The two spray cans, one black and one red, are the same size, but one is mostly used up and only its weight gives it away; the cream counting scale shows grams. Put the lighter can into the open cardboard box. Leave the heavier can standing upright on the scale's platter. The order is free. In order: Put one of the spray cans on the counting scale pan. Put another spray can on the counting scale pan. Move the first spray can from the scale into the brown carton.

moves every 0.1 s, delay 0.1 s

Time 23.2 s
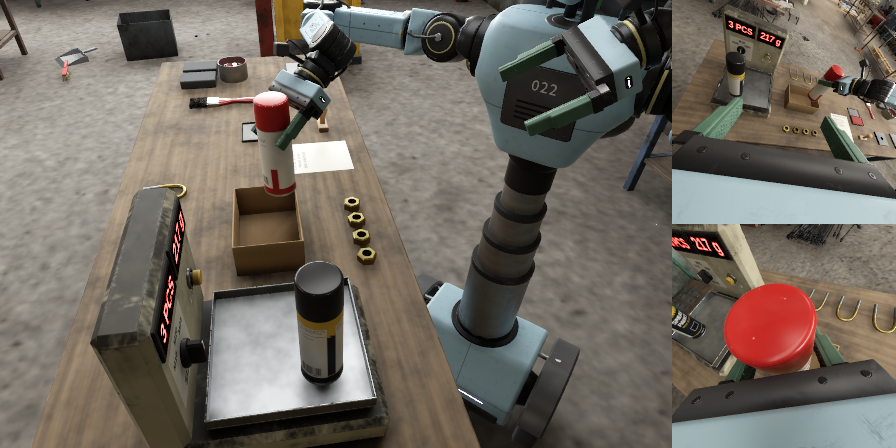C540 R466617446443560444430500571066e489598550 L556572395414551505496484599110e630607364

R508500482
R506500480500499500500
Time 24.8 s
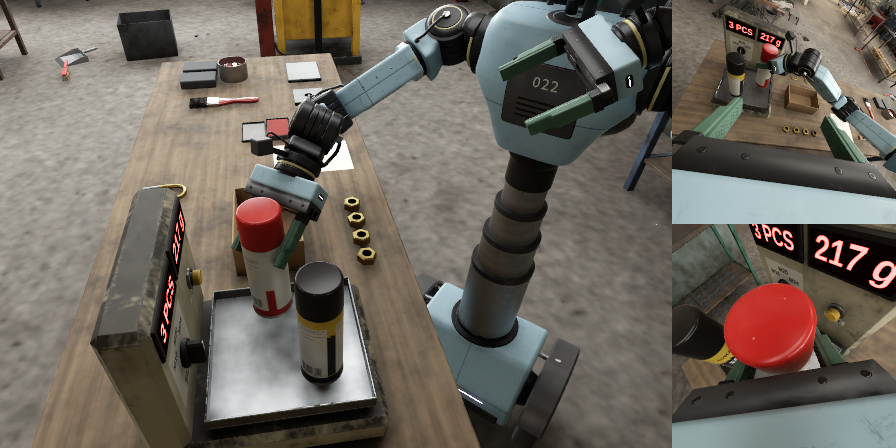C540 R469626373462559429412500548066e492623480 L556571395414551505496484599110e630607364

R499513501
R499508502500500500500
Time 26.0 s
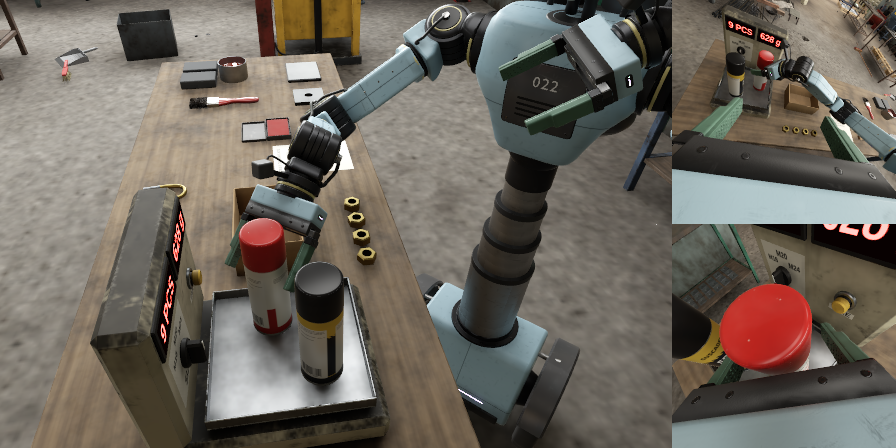C540 R469633373461560430412500548098e493626481 L556571395414551505496484599110e630607364

R531488524
R541489516
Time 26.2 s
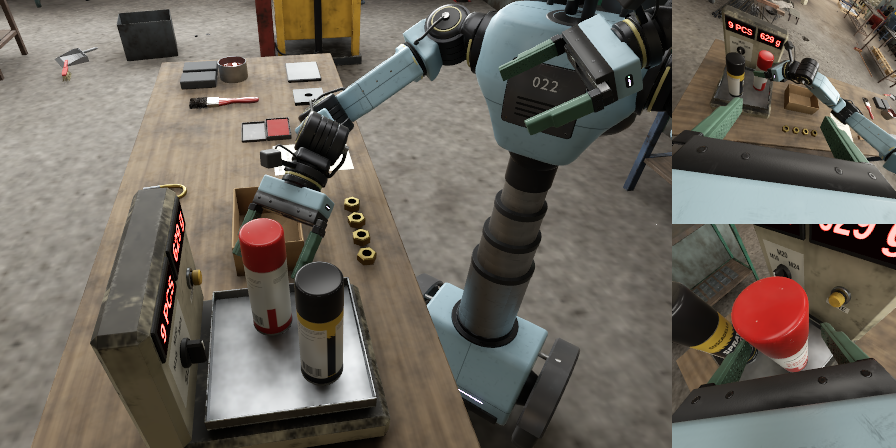C540 R473630377461559429412500548098e492627485 L556571395414551505496484599110e630607364

R546490503
R545490486501500500500
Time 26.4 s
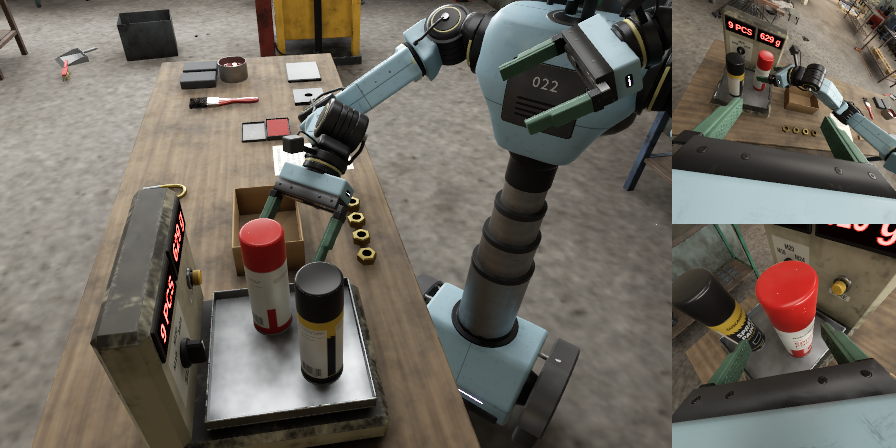C540 R482628382461559429412500548098e492628486 L556571395414551505496484599110e630607364

R538490473
R524491464501499500500
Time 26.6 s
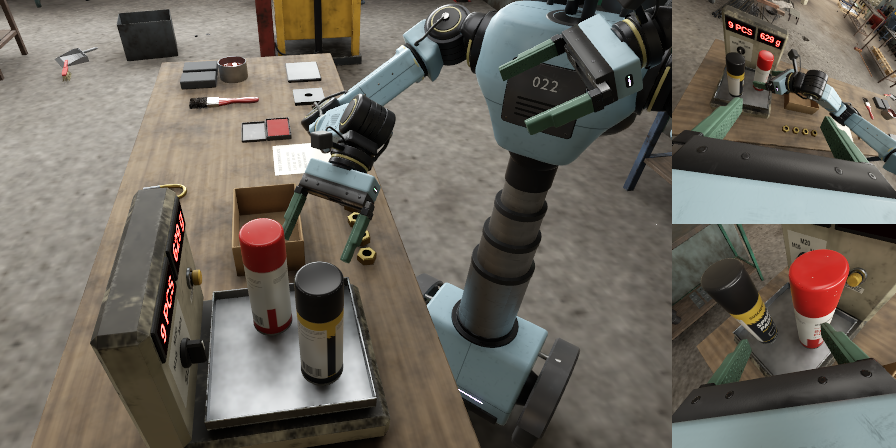C540 R492626379462560430412500548098e495628481 L556571395414551505496484599110e630607364

R511492462e509480468
R503494470e504480478
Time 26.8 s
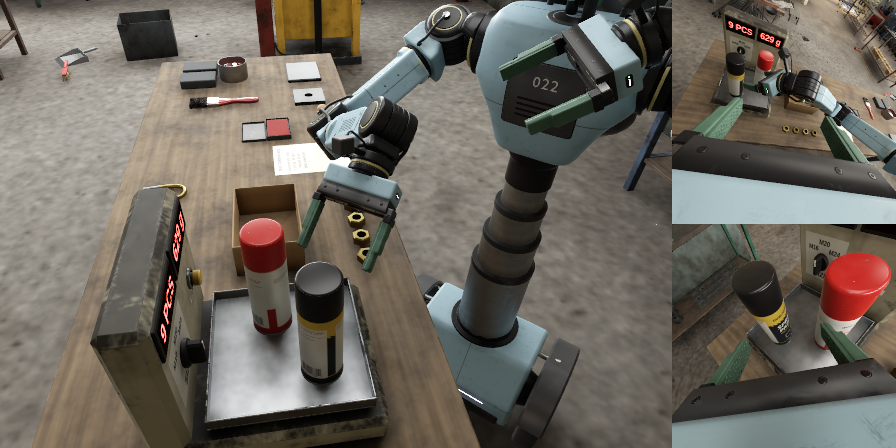C540 R498624371462560430412500548098e498626472 L556571395414551505496484599110e630607364

R499496482
R498499492
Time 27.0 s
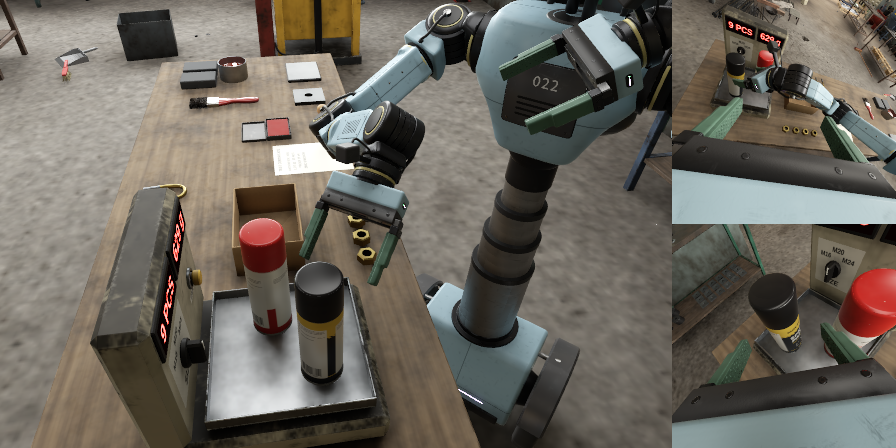C540 R499622364462560430412499547098e499621467 L556571395414551505496484599110e630607364

R499499497
hold
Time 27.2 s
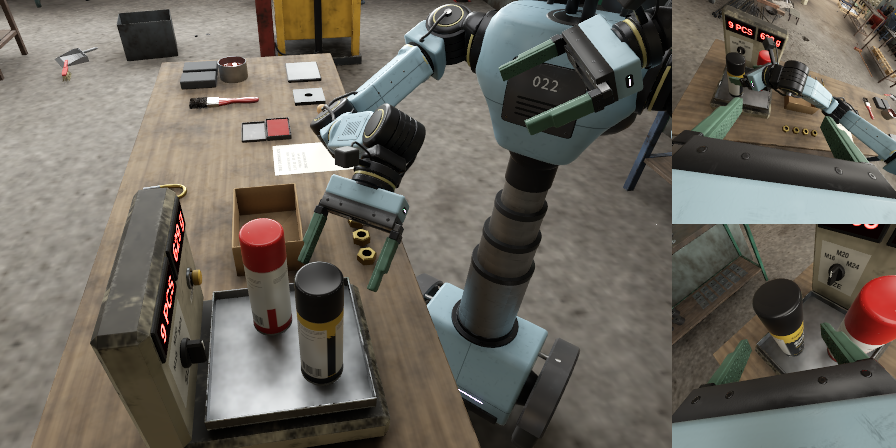C540 R498622362462560430412500547098e500621465 L556571395414551505496484599110e630607364

hold
R498503497
